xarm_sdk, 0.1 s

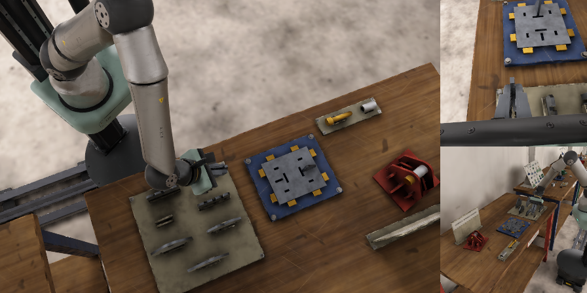R 518 60 70, 31 59 -74, 88 -47 0, 5. Camera 693 -165 1045, -21 27 -94, 77 63 0
arm.set_servo_cartesian([517.9, 59.8, 69.9, -179.9, -42.0, 62.0])
arm.set_gripper_position(40)

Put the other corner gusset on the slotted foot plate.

arm.set_servo_cartesian([555.9, 84.6, 74.9, -180.0, -42.0, 62.1])
arm.set_gripper_position(4)
